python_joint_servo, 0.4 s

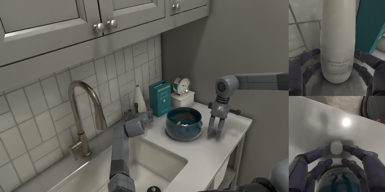R joints 99 16 -124 54 -59 65 57, 760 -38 945, 6 11 -99, -88 47 0, 30, tips 22 -25 176, 22 24 176, -22 22 176, -22 -22 176. L joints 37 33 -24 59 -124 20 -107, 946 337 970, 94 -11 -33, -11 -99 0, 94, tips 22 57 176, 22 -55 176, -22 -55 176, -22 55 176. Torso joints 683. Camera -150 356 1678, 88 -4 -48, -9 -99 -7
right.servo_j([1.728, 0.279, -2.168, 0.937, -1.028, 1.132, 0.990])
right.gripper.move(0.030)
right.move_thumb(0.022, -0.025, 0.176)
right.move_index(0.022, 0.024, 0.176)
right.move_middle(-0.022, 0.022, 0.176)
right.move_ring(-0.022, -0.022, 0.176)
left.servo_j([0.648, 0.578, -0.414, 1.038, -2.159, 0.340, -1.875])
left.gripper.move(0.094)
left.move_thumb(0.022, 0.057, 0.176)
left.move_index(0.022, -0.055, 0.176)
left.move_middle(-0.022, -0.055, 0.176)
left.move_ring(-0.022, 0.055, 0.176)
torso.move(0.683)

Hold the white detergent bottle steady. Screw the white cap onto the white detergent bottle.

right.servo_j([1.727, 0.278, -2.168, 0.935, -1.028, 1.132, 0.989])
right.gripper.move(0.033)
right.move_thumb(0.022, -0.026, 0.175)
right.move_index(0.022, 0.025, 0.176)
right.move_middle(-0.022, 0.015, 0.176)
right.move_ring(-0.022, -0.014, 0.176)
left.servo_j([0.649, 0.576, -0.415, 1.034, -2.159, 0.338, -1.876])
left.gripper.move(0.063)
left.move_thumb(0.022, 0.047, 0.176)
left.move_index(0.022, -0.043, 0.176)
left.move_middle(-0.022, -0.050, 0.176)
left.move_ring(-0.022, 0.051, 0.176)
